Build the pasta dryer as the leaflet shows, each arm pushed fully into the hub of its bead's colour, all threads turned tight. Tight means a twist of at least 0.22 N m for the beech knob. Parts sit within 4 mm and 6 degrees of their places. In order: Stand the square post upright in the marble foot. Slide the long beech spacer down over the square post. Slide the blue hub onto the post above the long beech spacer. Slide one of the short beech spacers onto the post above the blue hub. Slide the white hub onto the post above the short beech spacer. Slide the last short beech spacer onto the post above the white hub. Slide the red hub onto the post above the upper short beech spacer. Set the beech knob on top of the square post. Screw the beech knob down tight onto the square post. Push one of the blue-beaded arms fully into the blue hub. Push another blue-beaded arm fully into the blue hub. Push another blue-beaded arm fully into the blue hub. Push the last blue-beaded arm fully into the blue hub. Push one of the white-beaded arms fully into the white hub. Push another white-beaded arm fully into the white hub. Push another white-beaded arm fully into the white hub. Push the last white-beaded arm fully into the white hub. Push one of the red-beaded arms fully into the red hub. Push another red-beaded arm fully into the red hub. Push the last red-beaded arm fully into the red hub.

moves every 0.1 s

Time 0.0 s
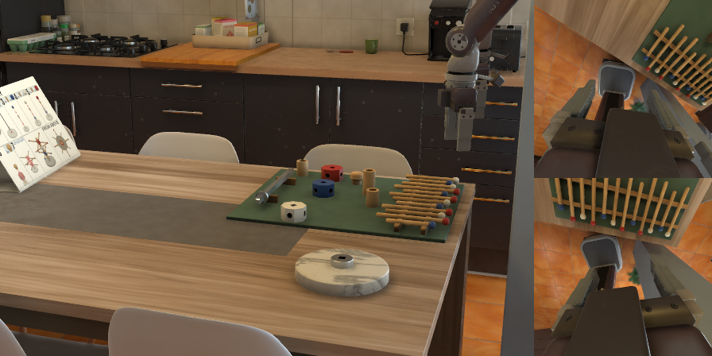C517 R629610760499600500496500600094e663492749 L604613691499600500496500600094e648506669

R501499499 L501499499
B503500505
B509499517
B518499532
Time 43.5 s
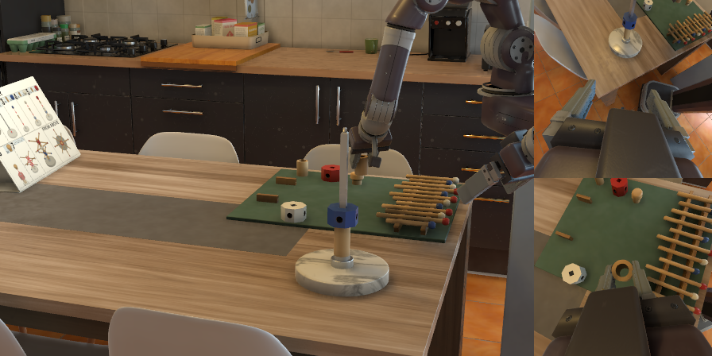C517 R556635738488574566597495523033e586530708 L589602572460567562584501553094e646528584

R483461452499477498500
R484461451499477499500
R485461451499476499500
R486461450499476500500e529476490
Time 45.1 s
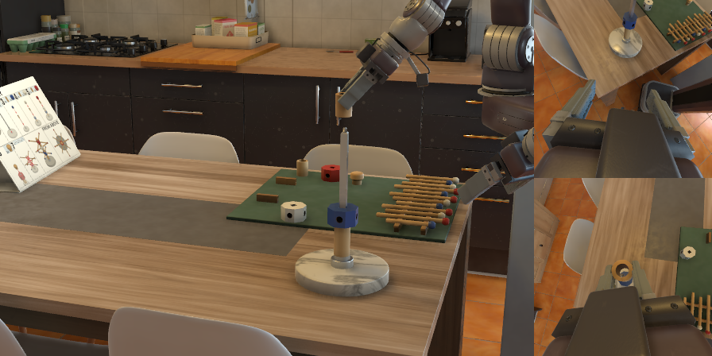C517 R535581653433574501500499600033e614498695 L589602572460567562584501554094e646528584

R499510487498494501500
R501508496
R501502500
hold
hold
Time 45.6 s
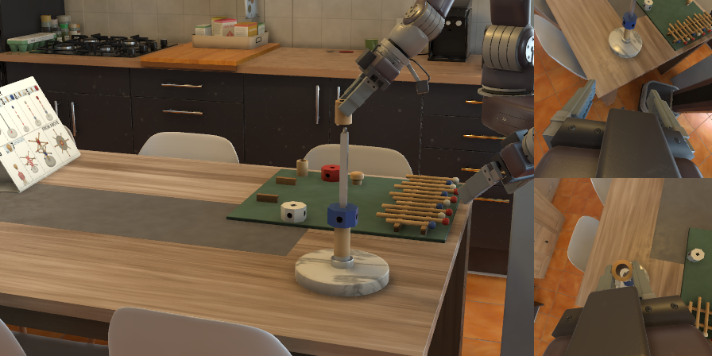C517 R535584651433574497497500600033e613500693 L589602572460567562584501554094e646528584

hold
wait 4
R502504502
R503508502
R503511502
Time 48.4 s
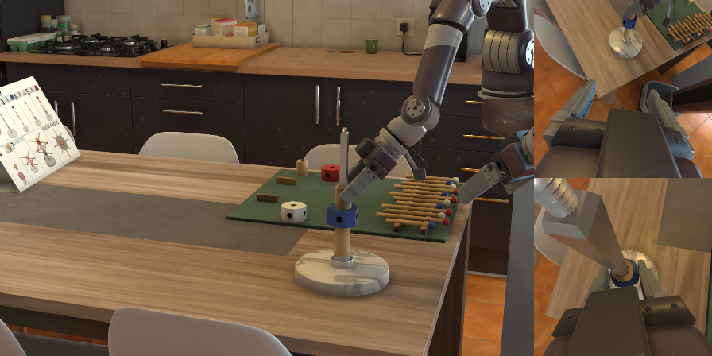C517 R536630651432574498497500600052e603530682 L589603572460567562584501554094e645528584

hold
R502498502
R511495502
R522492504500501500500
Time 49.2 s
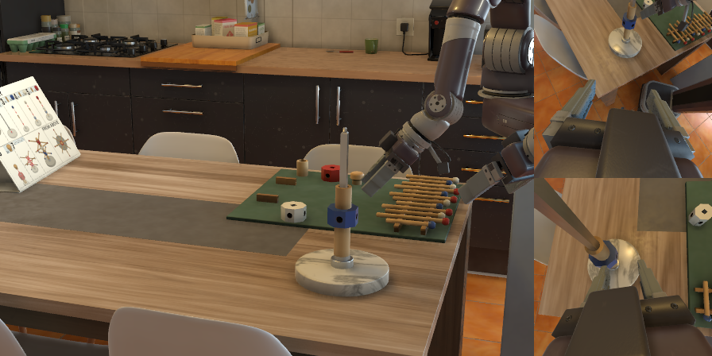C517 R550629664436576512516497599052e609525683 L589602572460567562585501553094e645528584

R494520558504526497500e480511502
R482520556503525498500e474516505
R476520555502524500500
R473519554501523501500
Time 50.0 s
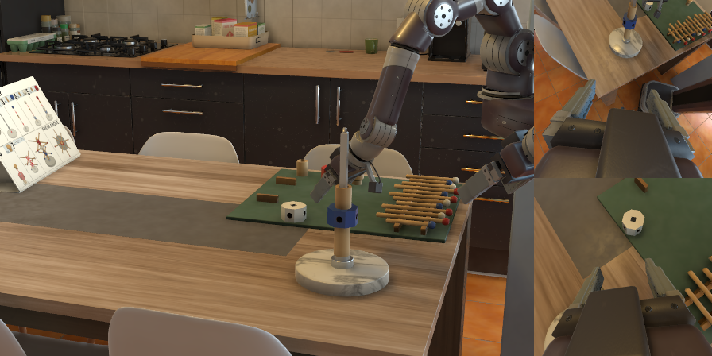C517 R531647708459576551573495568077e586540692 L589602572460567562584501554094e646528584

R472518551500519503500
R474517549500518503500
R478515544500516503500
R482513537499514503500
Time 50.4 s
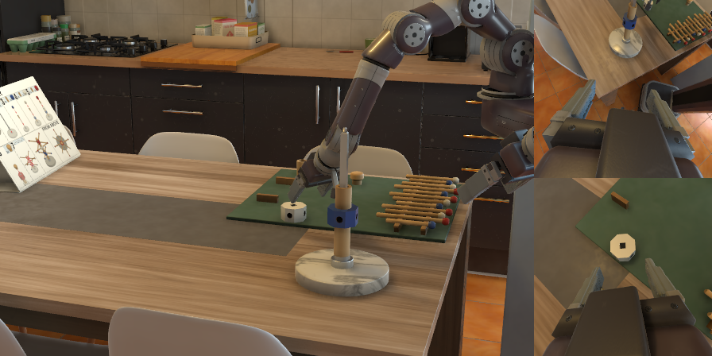C517 R521654727470575560588498547077e575551702 L589602572460567562584501554094e646528584

R487509527499510503500
R491506519500507502500e495515511 Le499500499
R495502511
R499500504500501501500
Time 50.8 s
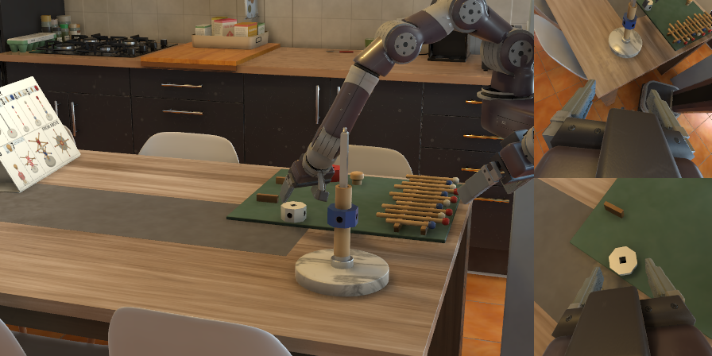C517 R517656734474574562592500539077e572557707 L589602572460567562584501554094e646527584

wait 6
R501499500
hold
hold
hold
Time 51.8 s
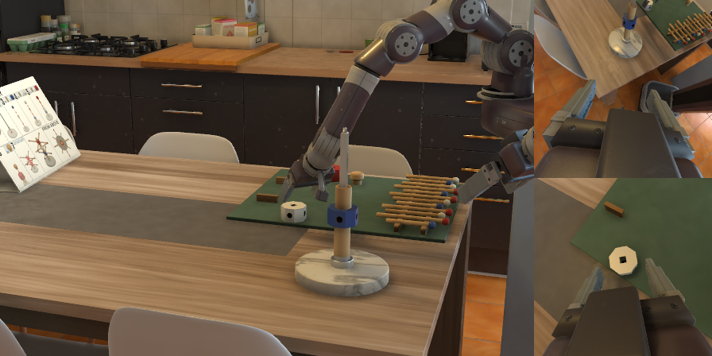C517 R517656734473574562592500539077e572557707 L589602572460567562584501554094e646528584

R499509506
R496519512
R494522515
R494520514
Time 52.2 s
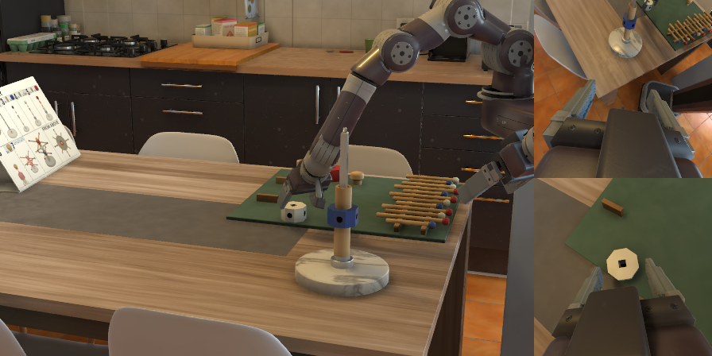C517 R516663737474574562592500539077e571563709 L589602572460567562584501554094e646528584

R496517511
R497513509500500501460
R499507506500500500460
R500502502500500500460
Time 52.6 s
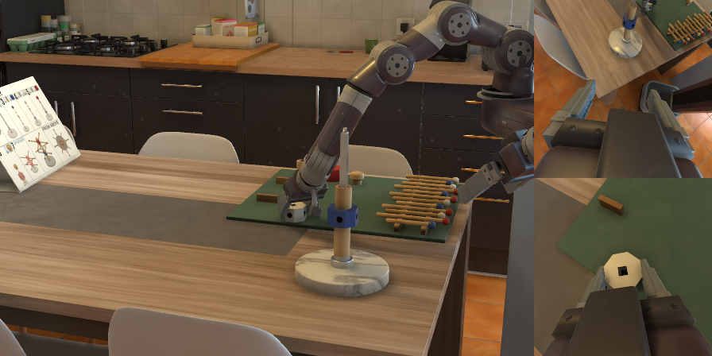C517 R514668741474574562592500539059e570569711 L589602572460567562584501554094e646527584

R500502501500500500490
R500500501500499500490
R501490501499499500490
R501476499
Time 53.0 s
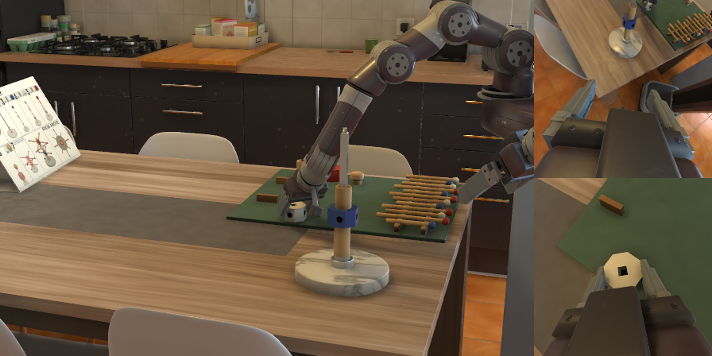C517 R514667741473574561592500540059e570568711 L589603572460567562584501553094e645528584

R501461488500498499500
R503453477501495498500
R503451467501492498500
R504452461501490498500
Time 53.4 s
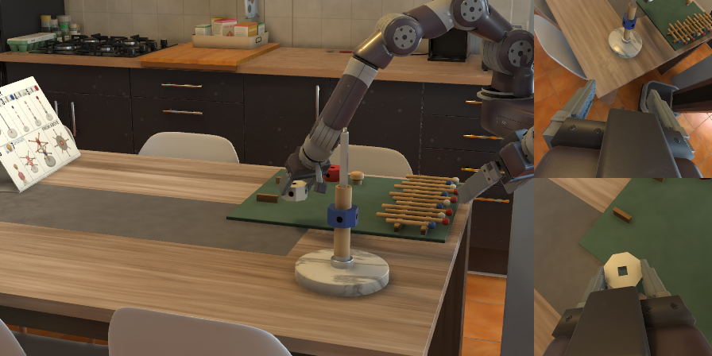C517 R514650732470575559589499546059e573551707 L589602572460567562585501553094e646527584

R505453459501490499500
R507453459501489499500
R508454460501489499500
R508453460501489499500
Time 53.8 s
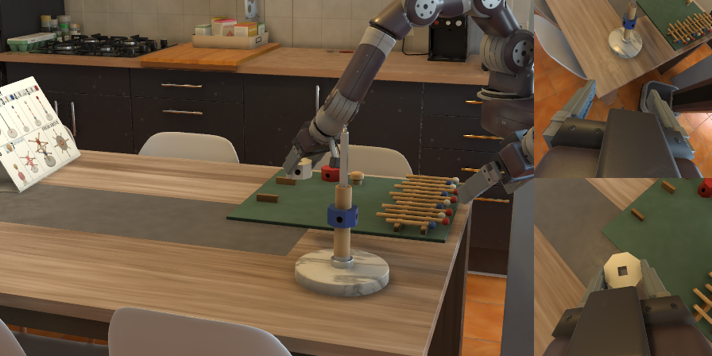C517 R516630715461574555580497560059e581534699 L589602572460567562585501553094e645528584

R509453460500489499500
R510453460500488500500
R511453460500488500500
R511454460500488500500
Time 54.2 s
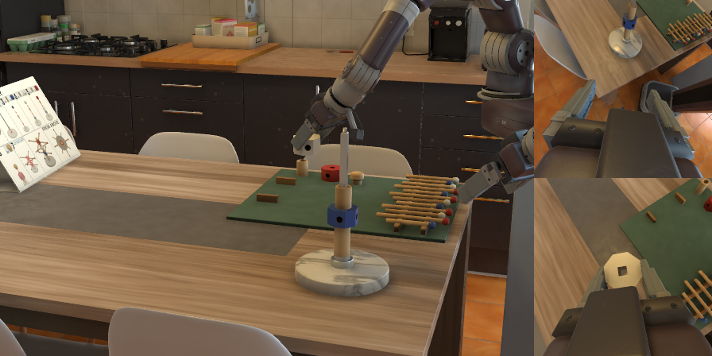C517 R520611697452574548568497573059e591520694 L589602572460567562585501553094e645528584

R512455459500488500500
R513456458500488501500
R515458457499487501500
R517461454499487500500
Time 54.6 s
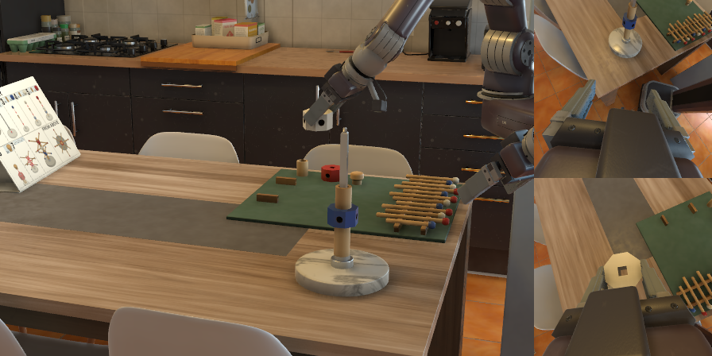C517 R525593679444573538554498584059e602509692 L589602572460567562585501553094e645528584

R519467452499487500500
R520473451498488500500
R519484454498489500500
R517495461498491500500
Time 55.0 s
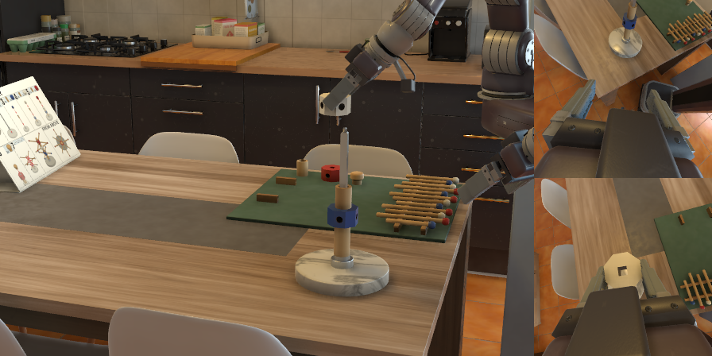C517 R533582659438574527538499592059e609505688 L589602572460567562584501553094e645528584

R511506475498494500500
R506511489
R502508498
R501502501
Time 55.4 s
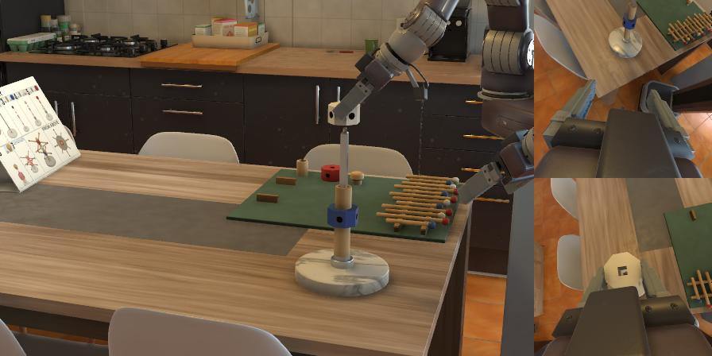C517 R535585652437574522534500594059e610507685 L589602572460567562584501554094e645528584

R501499501500499500500
hold
hold
hold
hold
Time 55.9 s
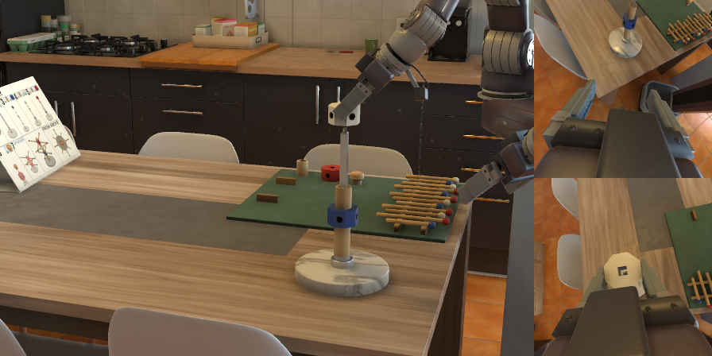C517 R536585651437574522533500594059e610507685 L589602572460567562584501554094e645528584

hold
R500499503
hold
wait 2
R502503502
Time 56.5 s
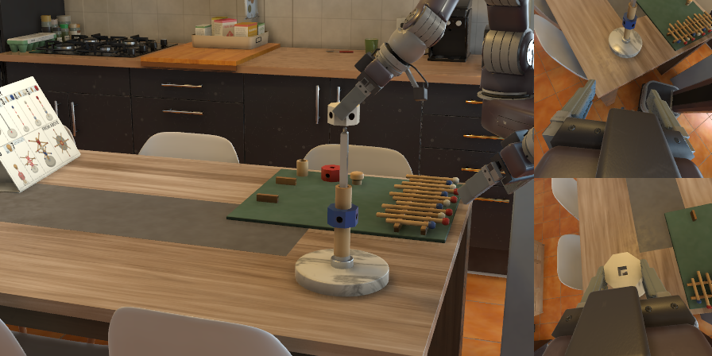C517 R535585652437574522533500594059e610507685 L589602572460567562584501554094e645528584

R503508502
R502511502
R501513502
R501516501
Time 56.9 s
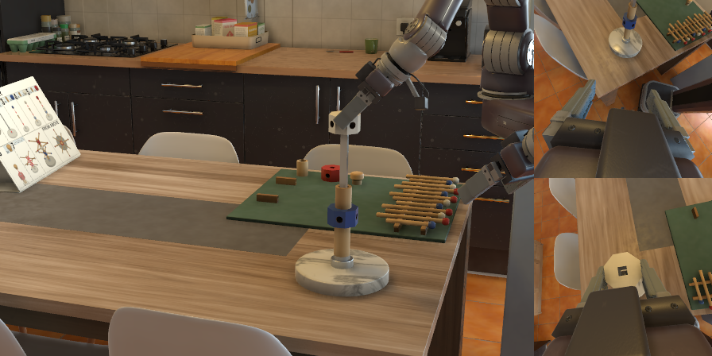C517 R536591652437574522533500594059e609508684 L589602572460567562584501554094e645528584

R501519501
R500529501
R500539501
R501543501
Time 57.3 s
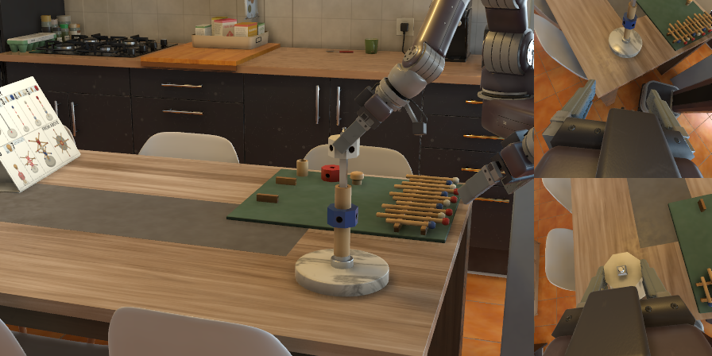C517 R536605652437574522533500594059e606515680 L589602572460567562584501554094e645528584

R501540501
R501531501
R501522502
R501515502
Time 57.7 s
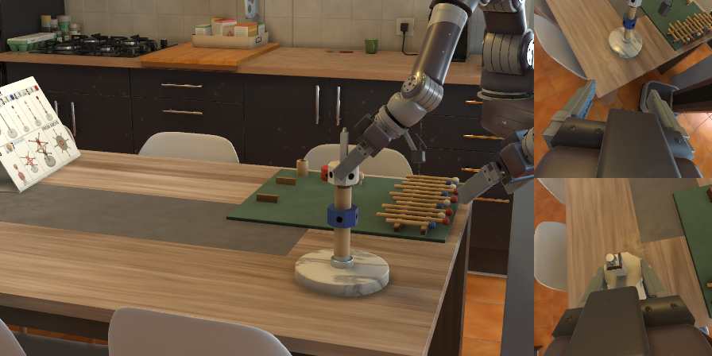C517 R536617652437574522533500594059e603523676 L589602572460567562584501554094e645527584

R501511502
hold
R501501501
hold
hold
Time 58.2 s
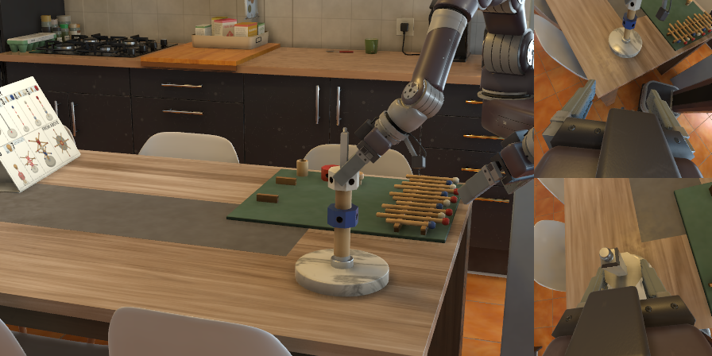C517 R536619652436574522533500594059e602525675 L589602572460567562584501554094e645528584

R500500502500500500518
hold
hold
hold
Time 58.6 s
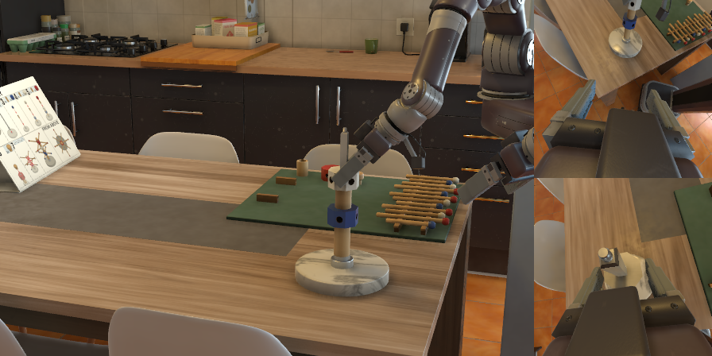C517 R536620652436574522533500594077e602525675 L589602572460567562584501553094e645528584

R507497499
R518493495
R521485495499502500500
R514475497498504499500
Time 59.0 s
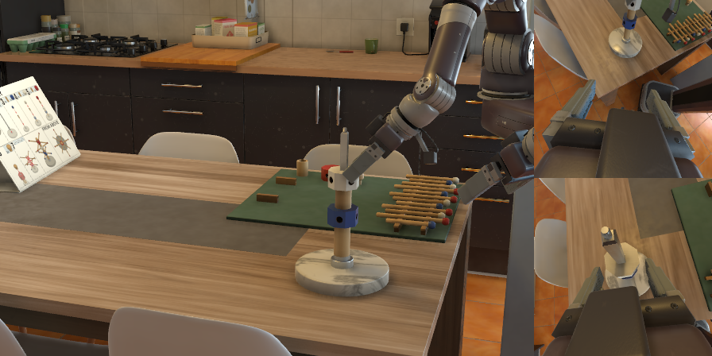C517 R542615650437574522534501594077e606522675 L589602571460567562585501553094e645528584

R495468505497507499500
R471466516497509499500
R457469528497511499475
R456473537497511499500
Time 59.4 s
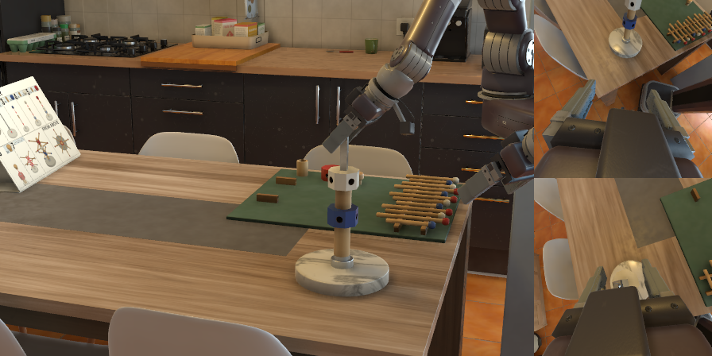C517 R530602658441576527547505588053e603516681 L589603572460567562584501554094e645528584

R463481546497511499500
R472491555498511499500
R480501561499511498500
R485509563500510498500
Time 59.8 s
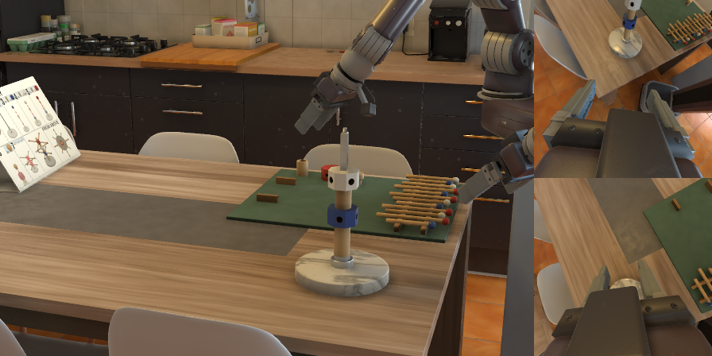C517 R519600681449579534560506579052e596513691 L589602572460567562584501554094e646528584

R489514564501510498500
R492517563501509499500
R494519562501509499500
R497521563502509498500
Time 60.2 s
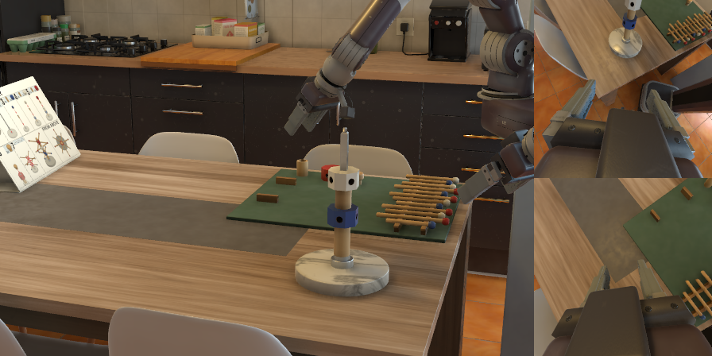C517 R515608707456580541571503571052e590514701 L589602572460567562584501554094e646528584

R498522562502508498500
R499522562501508499500
R501522562501508499500e488517526 Le499500500
R501523561502508499500
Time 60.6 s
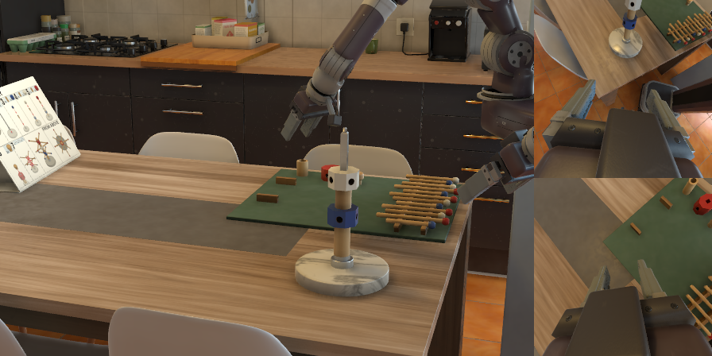C517 R515617733463580547579500562052e584519712 L589603572460567562584501554094e645527584

R502523561502507499500
R503522560501507499500
R504523560501507499500
R505523560502507500500
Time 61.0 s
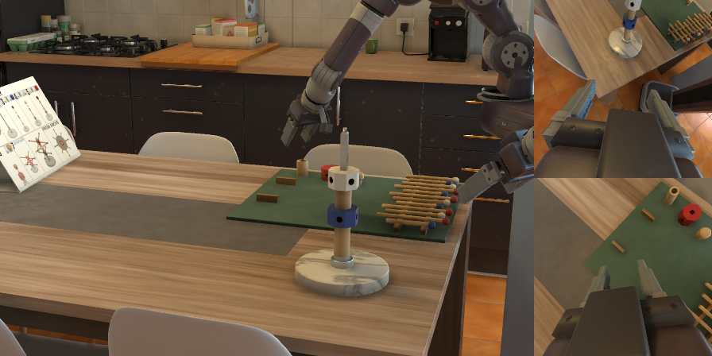C517 R516627759470580552585498553052e579527724 L589602572460567562584501554094e645527584

R505523561502507500500
R506523560501507500500
R507523560502507501500
R508523560502506501500
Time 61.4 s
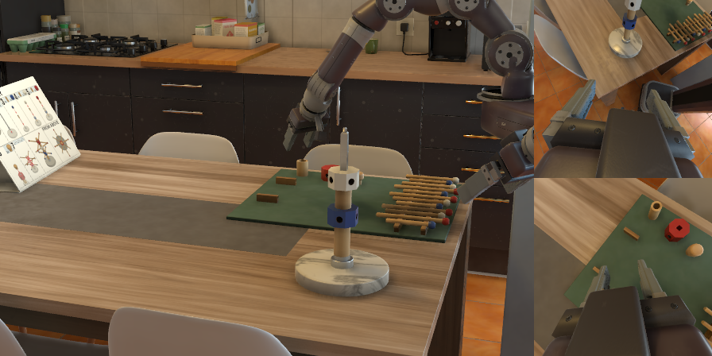C517 R518637785475579556590497544052e576536738 L589602572460567562584501554094e645527584

R509523559502506501500
R509522559502506502500
R510522559502506503500
R511522559502506503500
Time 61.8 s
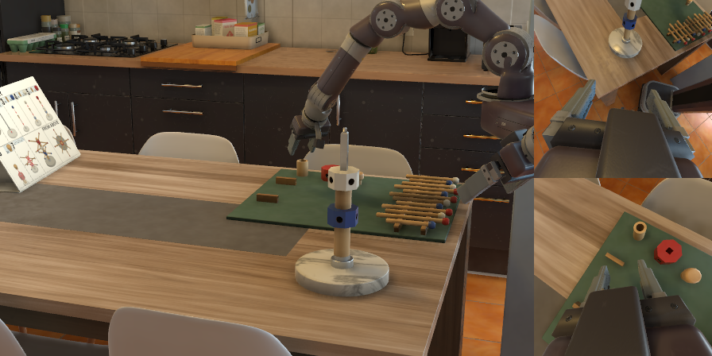C517 R522647810479577560593498536052e575548753 L589602572460567562584501554094e645527584

R511520555503505503500
R511517548503504503500
R509513538502503502500
R507509526502502502500
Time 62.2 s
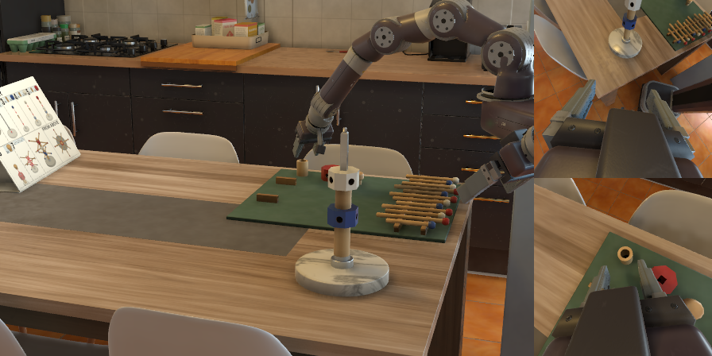C517 R527654829480575563595500530052e578560764 L589602572460567562584501554094e645527584

R504506515
R502502506
Re503505498 Le500499500
hold
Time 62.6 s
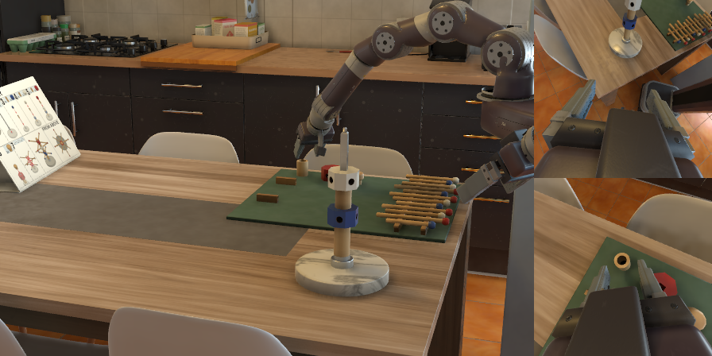C517 R527655832480574564596500530052e579564766 L589602572460567562584501554094e645527584

hold
hold
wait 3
R502498498
hold
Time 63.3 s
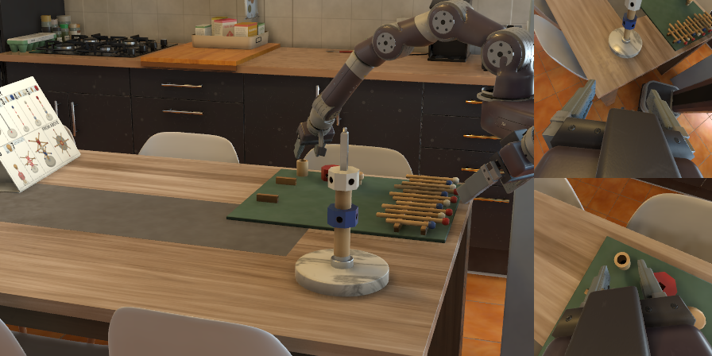C517 R527655832480574564595500530052e579564765 L589602572460567562584501554094e645527584

R501499498
hold
hold
R499508506
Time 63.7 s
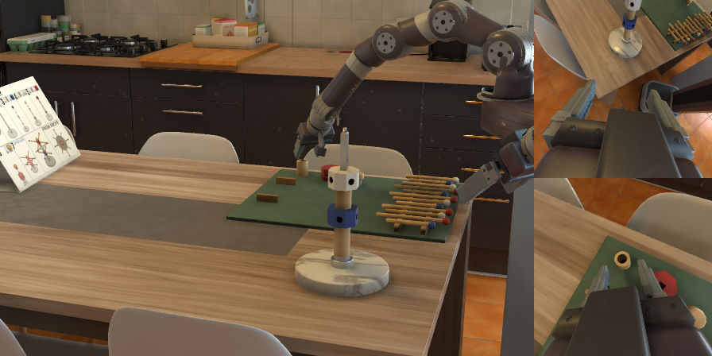C517 R527655832480574564595500530052e579564765 L589602572460567562584501553094e645527584

R496518511
R495522513
R495520513500500500500
R497517512
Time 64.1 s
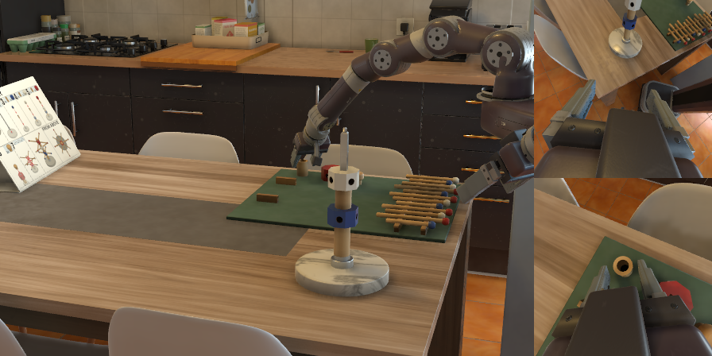C517 R525665837481574564596500529052e578575768 L588602572460567562584501554094e645527584

R498513510500500500460
R499506505500500501460
R501502501500500501460
R501500500500500500490
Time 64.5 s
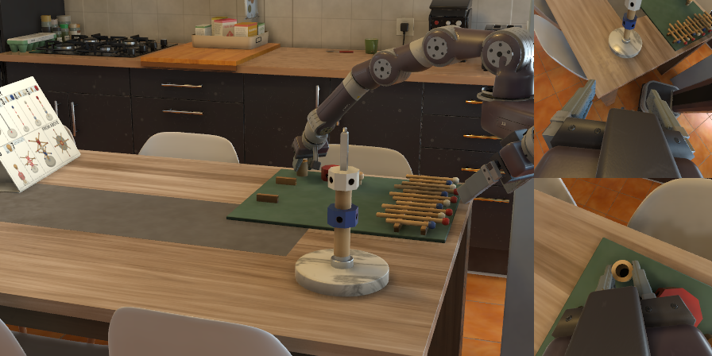C517 R524667839480574564596501529033e578581769 L589602572460567562584501554094e645527584

R501498500500500500490
R501487499500500500490
R500473496500499500500
R497464480499496498500
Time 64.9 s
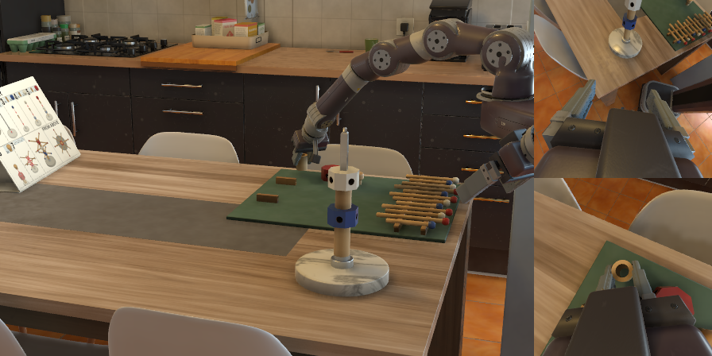C517 R524661838480574564595500531033e578575769 L588602572460567562584501553094e645527584

R495462461498493496500
R495465448498491495500
R495470443497491495500
R496472441497490495500
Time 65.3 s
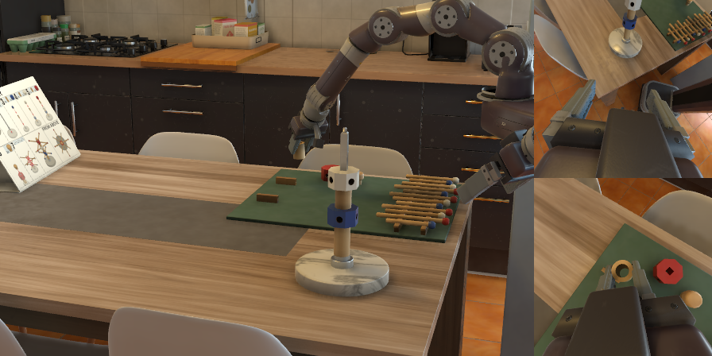C517 R520647816476578558590496543033e575554760 L589602572460567562584501554094e645527584

R497473440497490495500
R498473440498489496500
R500472440498489497500
R501472439498489497500
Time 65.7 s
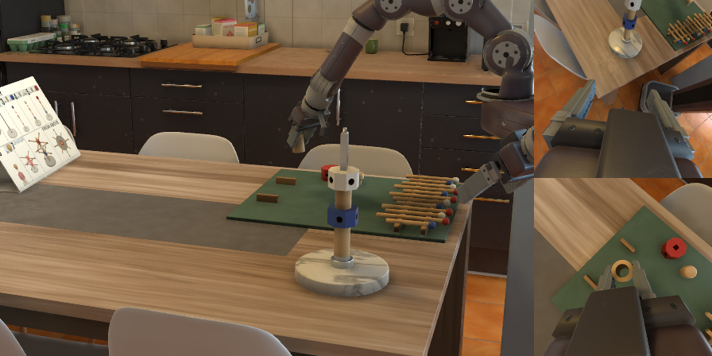C517 R518635790471580552582493557033e576537747 L589602572460567562584501553094e645527584

R502473440499489497500
R502473440499488498500
R503473440499488499500
R504472440499488499500
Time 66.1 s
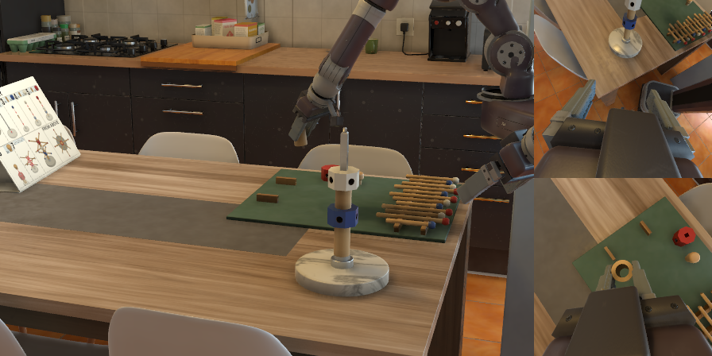C517 R519624765464581546571491570033e580523733 L589602572460567562584501553094e645527584

R505473441499488499500
R505473440499488500500
R506473439499488501500
R507473439499487501500
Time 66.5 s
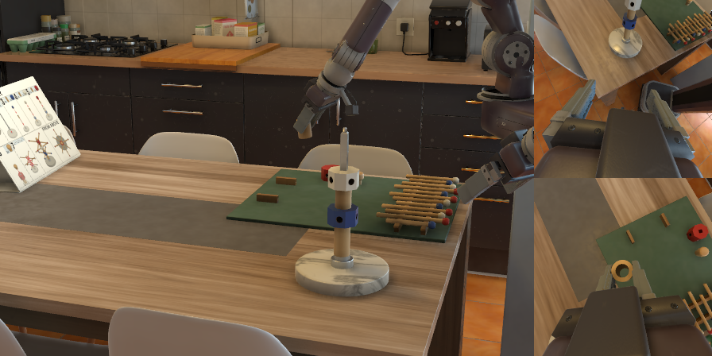C517 R520613739456581539557492581033e588513720 L589602572460567562584501553094e645527584

R507473440499487501500
R508473440499487501500
R509474441499487502500
R510474440498487502500
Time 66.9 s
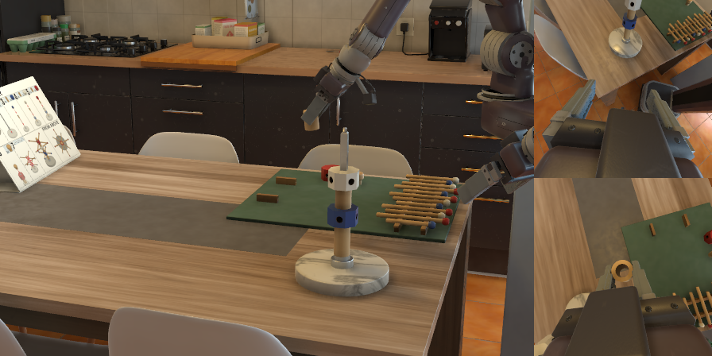C517 R523602714447580529541494591033e597504711 L589602572460567562584501553094e645527584

R511474440498487502500
R511474440499487503500
R511475440499487503500
R513476439498486503500
